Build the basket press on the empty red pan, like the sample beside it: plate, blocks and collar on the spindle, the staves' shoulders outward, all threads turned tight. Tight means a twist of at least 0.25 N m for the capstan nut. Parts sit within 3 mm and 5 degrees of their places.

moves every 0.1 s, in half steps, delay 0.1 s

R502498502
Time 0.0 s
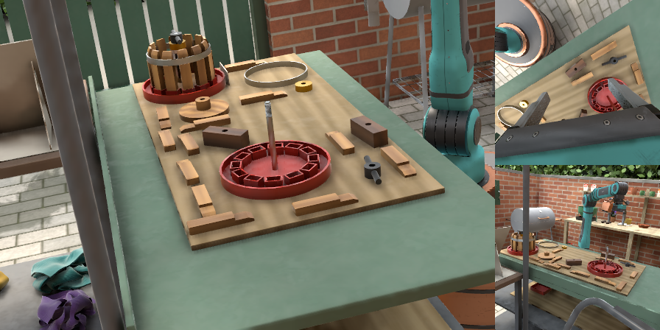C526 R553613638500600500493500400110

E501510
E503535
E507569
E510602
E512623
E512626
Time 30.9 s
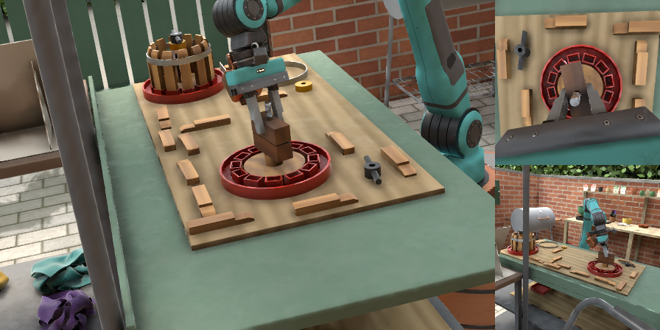C526 R498656611515594469411499455034

hold
hold
R502496501500500500512
hold
hold
hold
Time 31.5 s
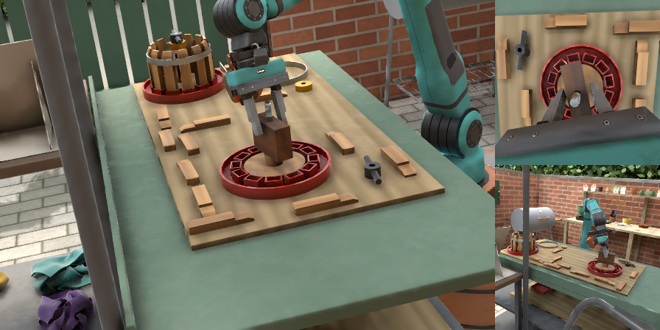C526 R498656611515594469411500455046

R500490504
R497476510
R496456525499498502500
R498436548500494504500
R507432584502486510500
R517446624503478515500
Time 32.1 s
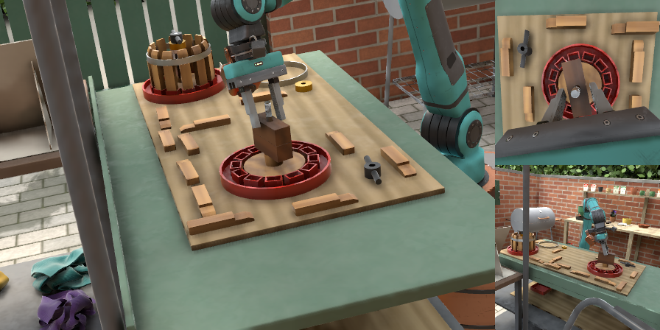C526 R497651613515594469411499454046

R528470651504470518517
R535492668507466520500
R536506675509464520500
R538516676512464518500
R537522676512464517500
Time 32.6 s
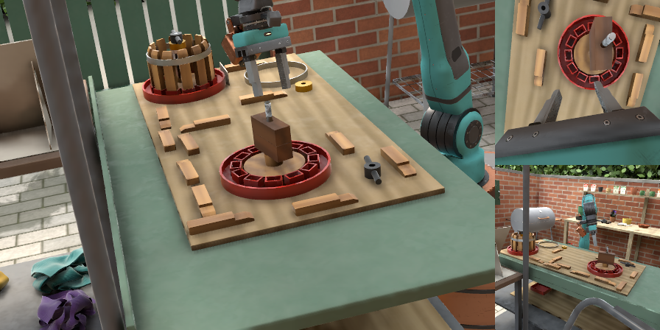C526 R501645640509596474421491439063

R538528676513464516500
R538532675513466515500
R539532675514466515500
R539534675513468512500
R538536673513468513500
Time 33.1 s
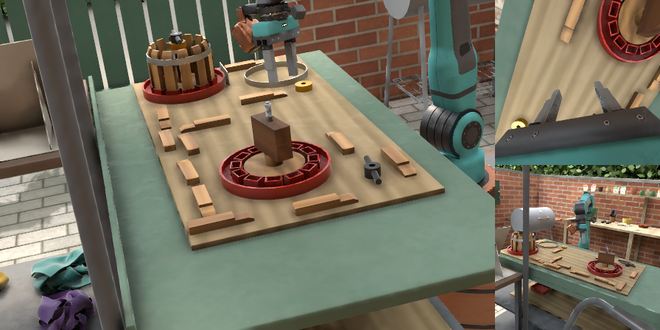C526 R508651673504598483439489422063

R539540673514470512500
R538544673515472509500
R539548670516474507500
R537554668518476504500
R534558652516478501500
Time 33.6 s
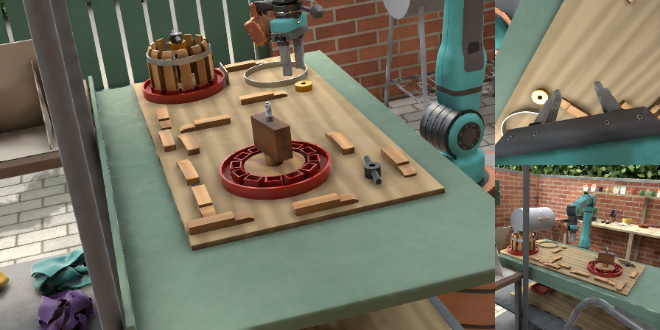C526 R515659706500600491456492410063

R531558629513482501500
R523552592511488500500
R514544554
R508532527
hold
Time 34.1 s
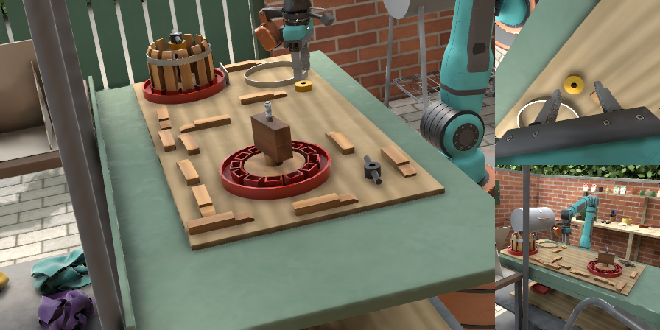C526 R520669729500600499467499406063

R501508504
hold
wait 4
R502498499
R501498497
hold
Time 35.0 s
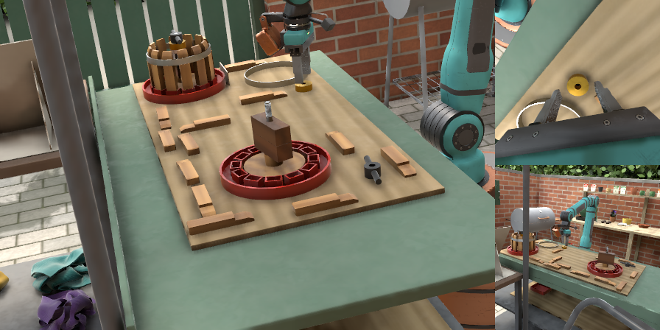C526 R520672731500600500467500406063

hold
hold
hold
R501510502
R501520502
R501528502
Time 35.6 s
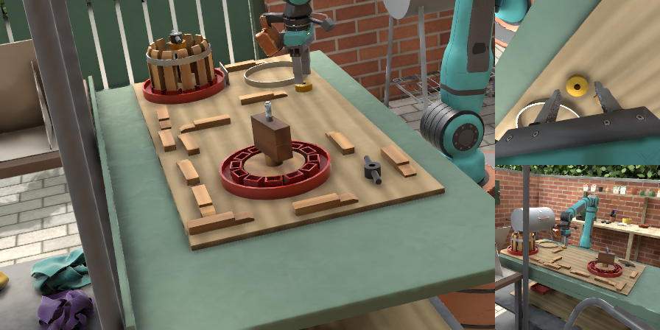C526 R520673730500600500467500406063

R503530501
R502526499
R502522499
hold
hold
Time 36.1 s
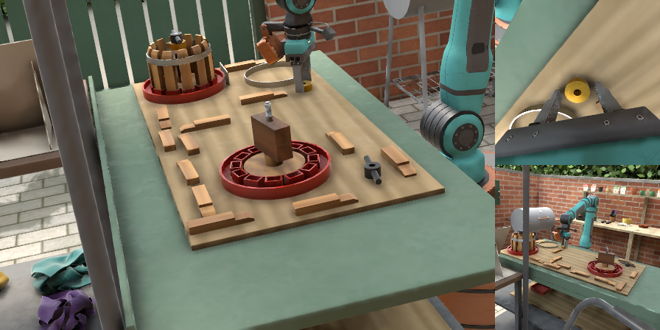C526 R520678730500600500467500406063

R503502501
R503500501500500500460
R503500501500500500460
R502498499500500500460
R502498499500500500460
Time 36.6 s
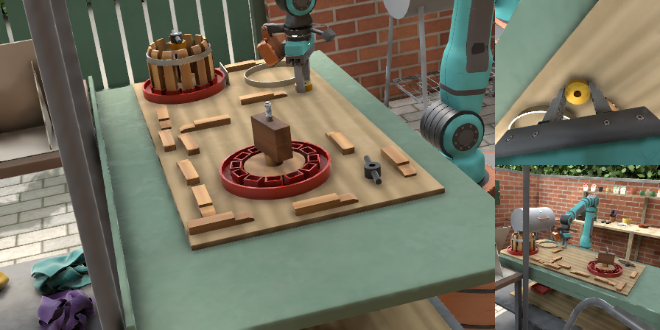C526 R520679730500600500467500406043

R502498499500500500490
R500498500500500500490
R501498502500500500490
hold
R503498501
hold
hold
R502498499
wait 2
R502482499
R501466496500498500500
R497442473500492500500
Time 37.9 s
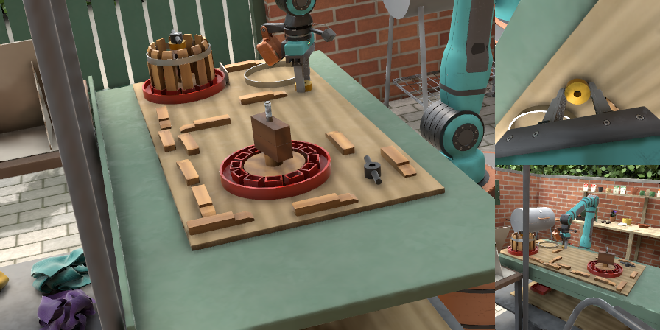C526 R520678730500600500467500406043

R492428446499484498500
R484426404501472496500
R478432369501464496500
R471440344503460495500
R471446332501460496500
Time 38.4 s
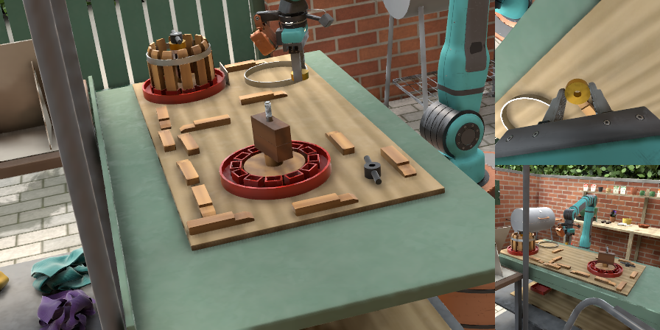C526 R517666716501600501481501402043

R472448330501460496500
R471448330500462496500
R470448329500464496500
R469448328500466496500
R469448329500466498500
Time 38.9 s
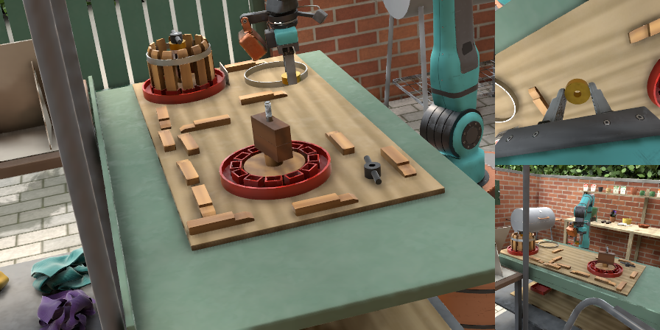C526 R511656684504600503506503400043

R471448329498468500500
R470448329498470500500
R470448330498472502500
R468448329498474502500
R470448329495474503500
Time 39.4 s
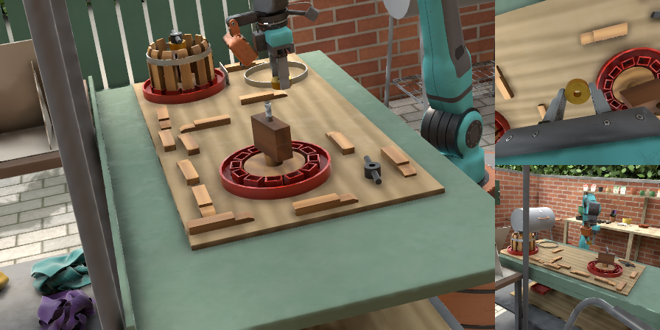C526 R505647651503600504527503404043

R469448330495476503500
R471450336494476504500
R475460356494480504500
R479472381494484504500
R487490422
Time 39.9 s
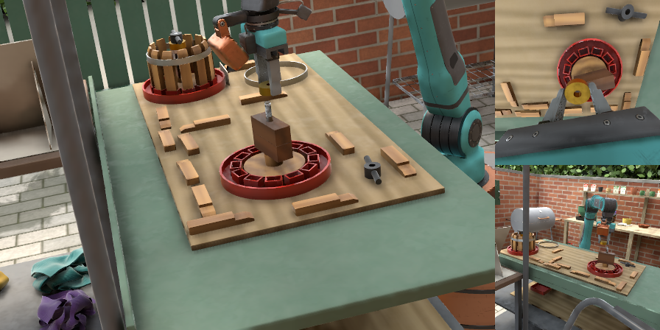C526 R499638619501600502541501409043

R494504457
R497510483
hold
hold
hold
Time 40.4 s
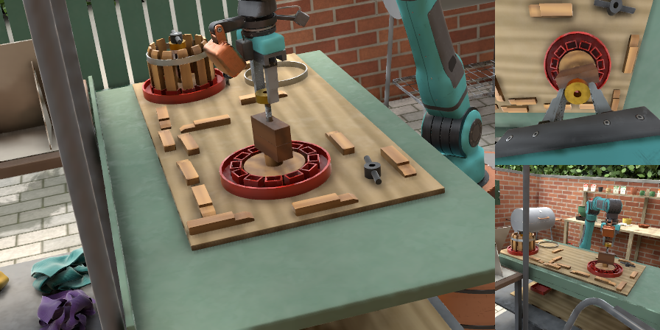C526 R497639612500600500544500410043

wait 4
R503494504
hold
hold
R503496504
R503498504
R503502504
R503504504
R503508504
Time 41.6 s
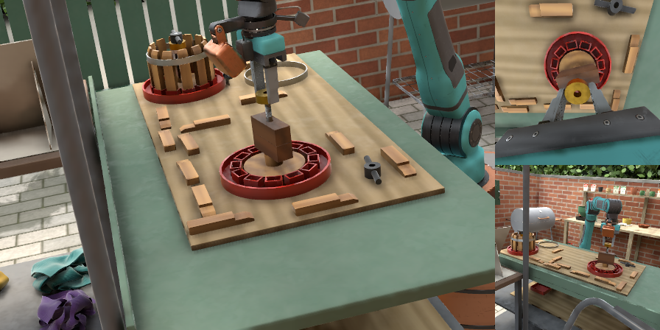C526 R497639612500600500544500410043

R504510502
R504508502
hold
hold
hold
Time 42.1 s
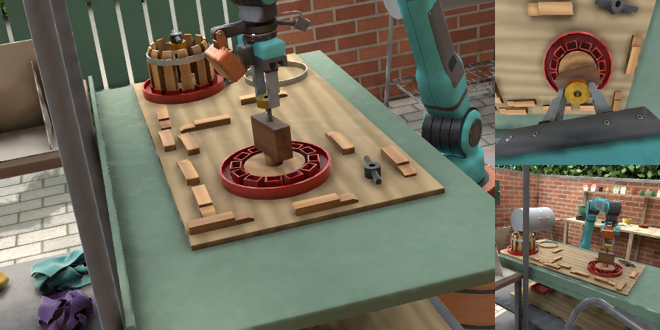C526 R498642612500600500544500410043

R501516503
R501534503
R501544503
R504542502
R504526502
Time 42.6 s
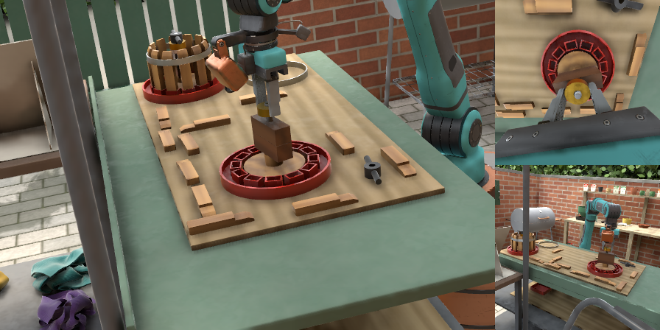C526 R497647612500600500544500410043

hold
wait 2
R502502501
R502494501
R502492501
hold
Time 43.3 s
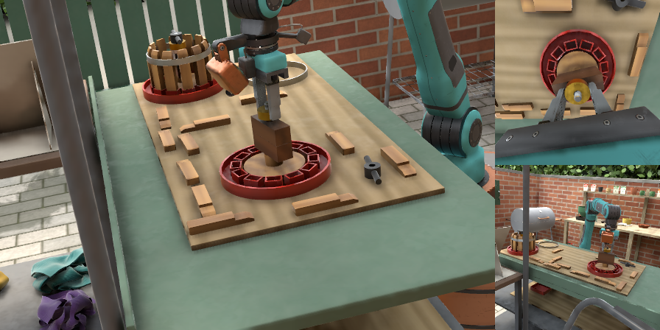C526 R497648612500600500544500410043

hold
hold
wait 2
R502498501
R502502501
R502508501
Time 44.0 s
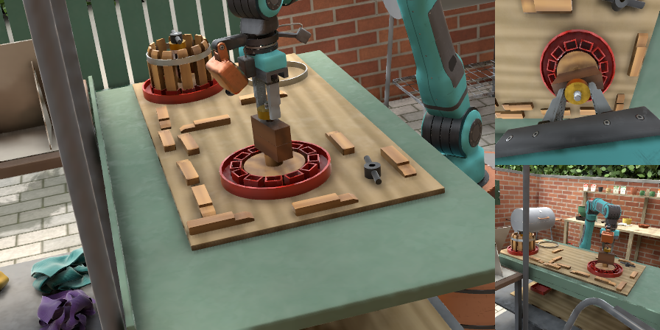C526 R497647612500600500544500410043

R504510502
R503510504
hold
hold
hold
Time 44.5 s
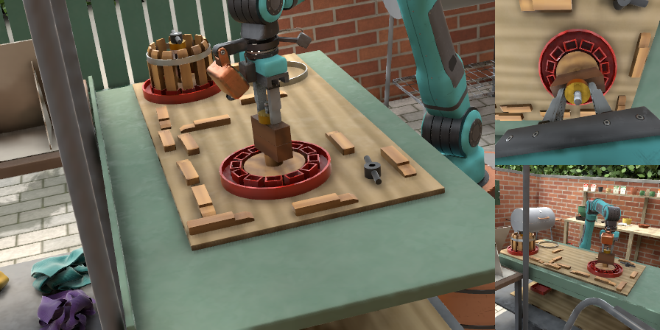C526 R497650612500600500544500410043

hold
R502496501498500499513
hold
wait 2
R504490502
R503474504
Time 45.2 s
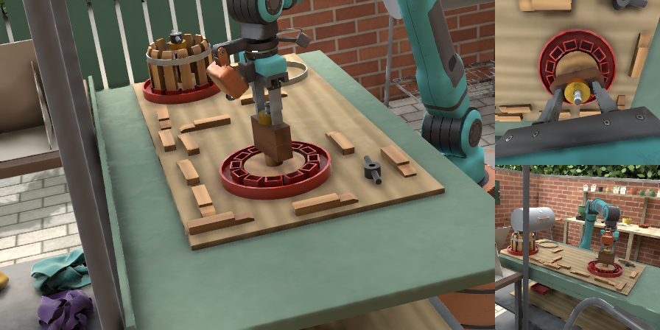C526 R497650612500600500544499410056

R503450504502500501500
R503424504
R503416504
R504420502
R503440504
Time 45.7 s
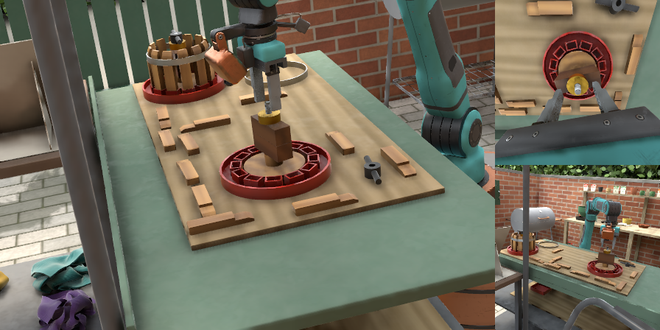C526 R498641612500600500544500410056

hold
R503482504
hold
hold
R502496501
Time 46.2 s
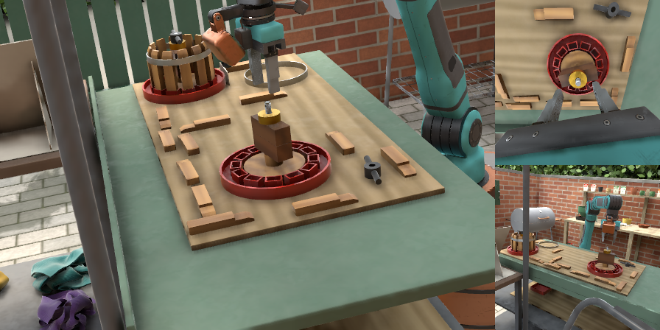C526 R498633612500600500544500410056

hold
B499502500
B498508500
B495516500
B493526500
B490535500
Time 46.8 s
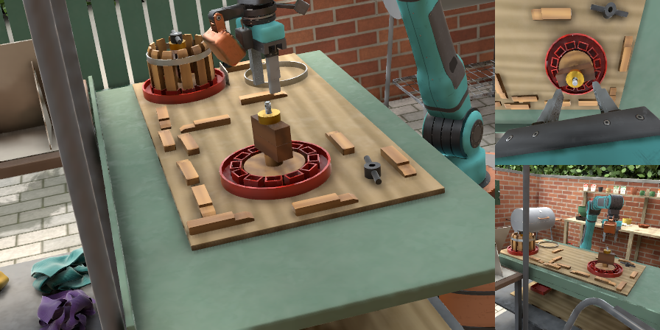C526 R498633609500600500544500410056

B488543500
B485550500
B484556500
B482561500
B481565500
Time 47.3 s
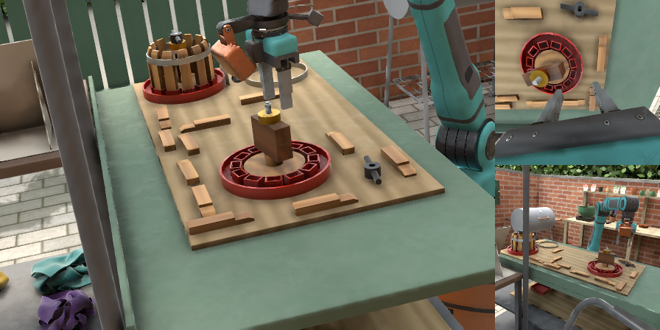C526 R503633586500600500544500410056

B480569500
B480571501
B479572501
B479571500
B480569500
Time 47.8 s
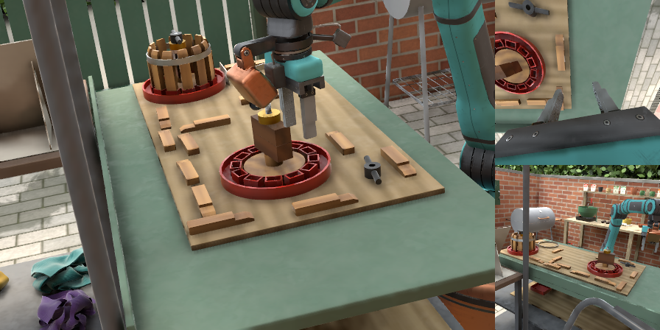C526 R511634550500600500544500410056

B481566500
B482562501
B483557500
B485551500
B487545500
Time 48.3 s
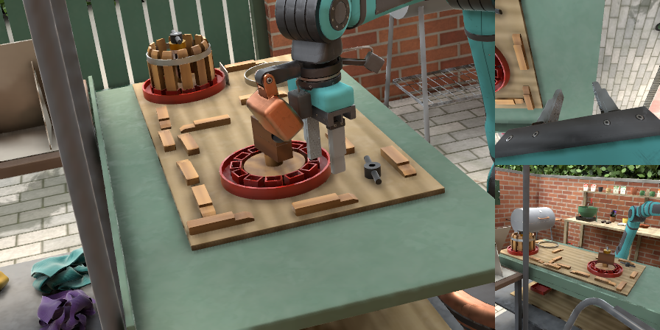C526 R518633516500600501544500410056

B490537500
B492528500
B494519500
B497510500
hold
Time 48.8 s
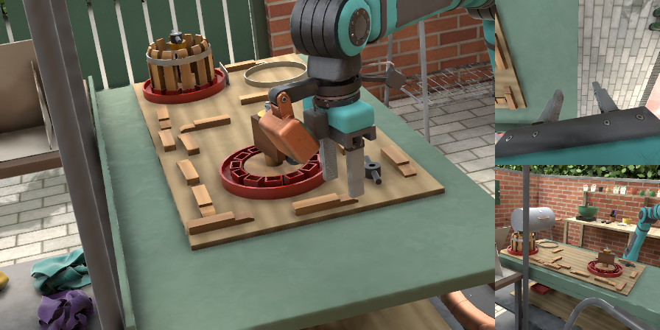C526 R522633499500600501544500410056

hold
hold
hold
R503504517500502504484
R502512537498504508500
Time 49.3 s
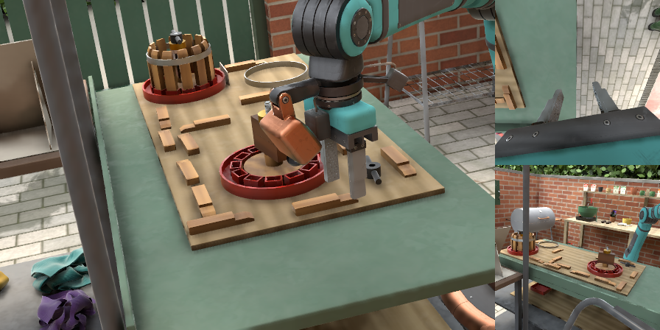C526 R522633498500600500544500410056

R501524565497508514500
R501534589496510518500
R498548612493512523500
R499554629491514529500
R499560639490514533500
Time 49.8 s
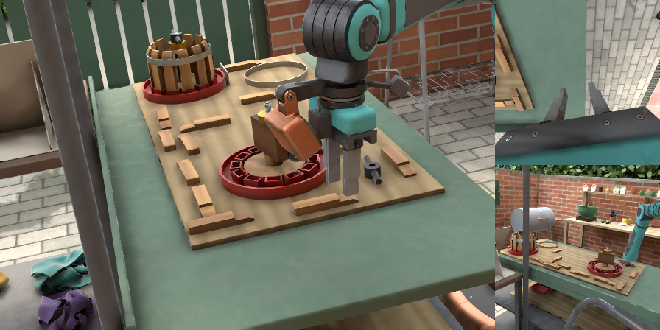C526 R522639509492600499540502408040

R498560646490514535500
R499562647489512534500
R499562649490510535500
R500562648488510536500
R500562647488510536500
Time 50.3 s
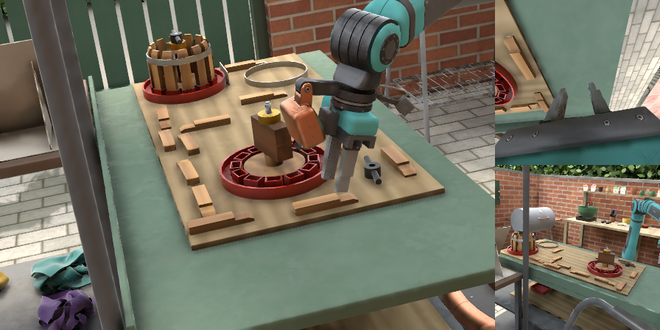C526 R521651536470595494531503405040

R501562647487508536500
R500560644487508532500
R501556625488506528500
R500550599492506523500
R500544562
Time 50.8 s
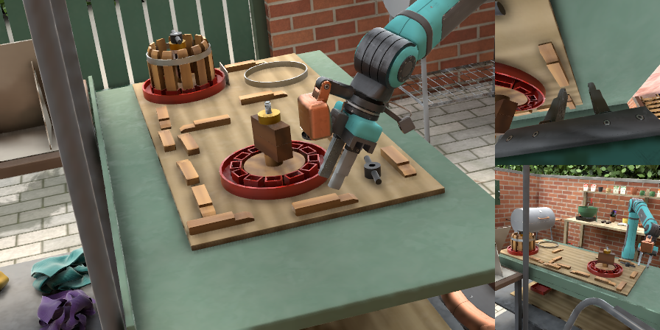C526 R520663564450586488525501403040

R501536535498502508500
R503524515
hold
hold
hold
